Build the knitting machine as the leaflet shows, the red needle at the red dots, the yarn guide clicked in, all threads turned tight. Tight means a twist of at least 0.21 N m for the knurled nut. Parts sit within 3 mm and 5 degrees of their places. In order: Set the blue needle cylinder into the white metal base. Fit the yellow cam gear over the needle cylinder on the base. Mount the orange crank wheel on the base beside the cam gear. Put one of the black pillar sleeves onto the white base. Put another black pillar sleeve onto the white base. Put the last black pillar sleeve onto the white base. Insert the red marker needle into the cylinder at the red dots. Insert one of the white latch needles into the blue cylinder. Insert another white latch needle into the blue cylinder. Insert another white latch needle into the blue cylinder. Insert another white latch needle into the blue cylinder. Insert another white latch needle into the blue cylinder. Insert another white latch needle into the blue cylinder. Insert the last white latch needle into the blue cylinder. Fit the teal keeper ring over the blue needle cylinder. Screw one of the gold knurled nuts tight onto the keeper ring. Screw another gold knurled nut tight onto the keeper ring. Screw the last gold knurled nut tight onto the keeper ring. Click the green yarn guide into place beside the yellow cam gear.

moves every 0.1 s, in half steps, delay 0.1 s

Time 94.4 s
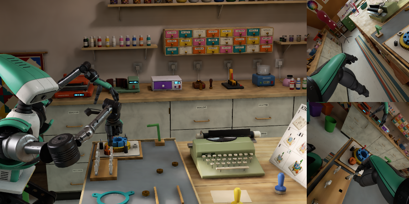C513 R450641672500600501493499600000t515538624i516558625m507544564r490541557l479541552e419614575 L432621782500600499400500494096t515512623i521394624m504394625r487393622l472396602e339620797

R512462595500500500500m500501499r500501499l500501499e534472584
R513470605e532472596
R514474601e524478593
R509490574e515490569
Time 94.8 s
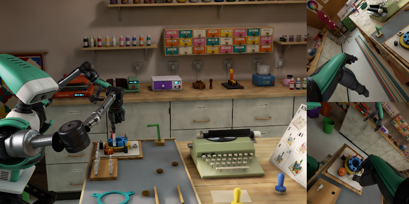C513 R452632690500600500493500600000t515538624i516558625m507545562r490542556l478542551e426607592 L432621782500600499400500494096t515512623i521394624m504394625r487393622l472396602e339620797

R506504544502500498500e506498536
R503508518
hold
hold
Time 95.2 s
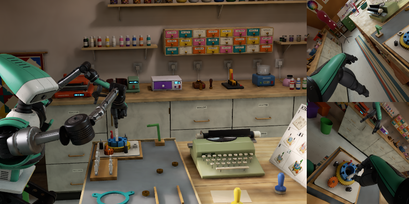C513 R453631702500600501493499600000t515538624i516558625m507545562r490542556l478542551e428605603 L432621782500600499400500494096t515512623i521394624m504394625r487393622l472396602e339620797

hold
hold
R500502496504502500500
R500506494506502500500
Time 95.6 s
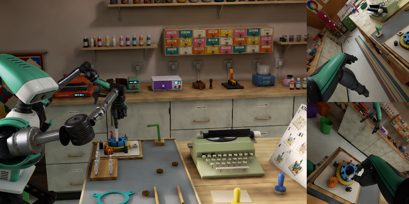C513 R453631702500600501493499600000t515538624i516558625m507545562r490542556l478542551e428605603 L432621782500600499400500494096t515512623i521394624m504394625r487393622l472396602e339620797

R500508496506500500500
R500510498
R498510500
R498510500
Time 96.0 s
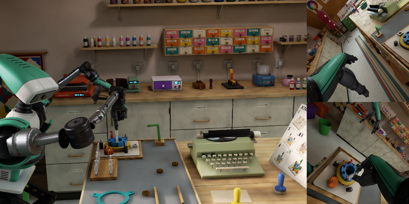C513 R454633701500600505493496600000t515538624i516558625m507545562r490542556l478542551e428608600 L432621782500600499400500494096t515512623i521394624m504394625r487393622l472396602e339620797

R500510500
R500512500
R500512500
R500510498
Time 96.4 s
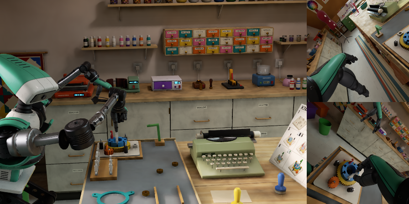C513 R453636701500600504493496600000t515538624i516558625m507545562r490542556l478542551e428609600 L432621782500600499400500494096t515512623i521394624m504394625r487393622l472396602e339620797

R500510498
R500510500
R500510500t503513495r500501500
R498510500
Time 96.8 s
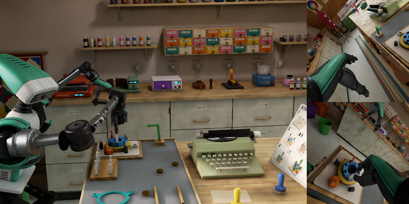C513 R454638701500600504493496600000t515538624i516558625m507545562r490542556l478542551e428610599 L432621782500600499400500494096t515512623i521394624m504394625r487393622l472396602e339620797

R498510500
R500510500
R500510500
R500512500
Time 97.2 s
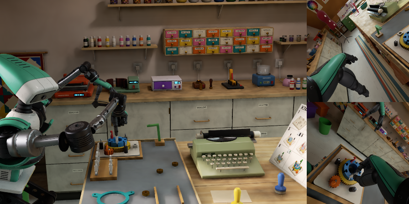C513 R454640701500600504493496600000t516538624i516559625m507545562r490543556l478542551e428611599 L432621782500600499400500494096t515512623i521394624m504394625r487393622l472396602e339620797

R500512500
R500510500
R500510500
R498510500
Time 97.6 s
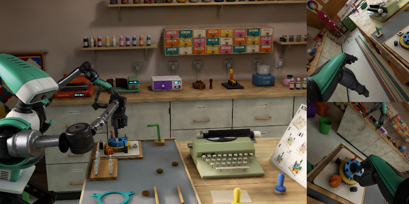C513 R454643701500600504493496600000t516538624i516559625m507545562r490543556l478542551e428613599 L432621782500600499400500494096t515512623i521394624m504394625r487393622l472396602e339620797

hold
hold
hold
R500500500t500506498i501493498
Rt500499500i500499500
